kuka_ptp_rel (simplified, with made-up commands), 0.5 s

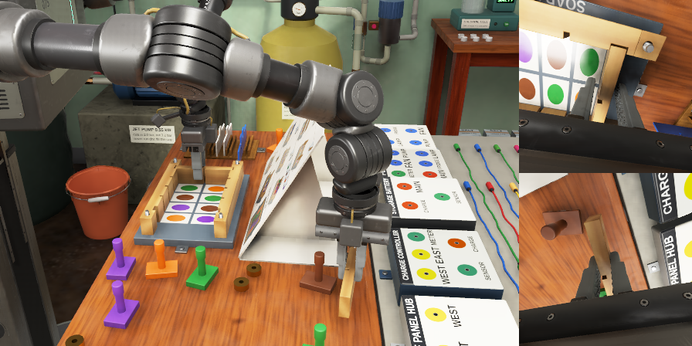R joints 95 25 -128 52 -62 25 -132, 656 -378 79, 1 0 -100, 96 -27 1, 15. L joints 98 -1 -124 117 -56 -7 -163, 377 52 50, 0 0 -100, 11 99 0, 29. Torso joints 747. Base. Camera 507 -1091 624, 1 89 -45, 100 -2 -2

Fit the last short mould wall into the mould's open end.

R: PTP_REL {A1 3.27, A2 0.54, A3 0.18, A4 1.93, A5 -2.51, A6 0.75, A7 -0.01}
R: GRIP(0.4)
L: PTP_REL {A1 5.92, A2 6.30, A3 2.16, A4 4.26, A5 -1.13, A6 4.53, A7 11.76}
L: GRIP(17.9)
SET_torso({t1 2.0})
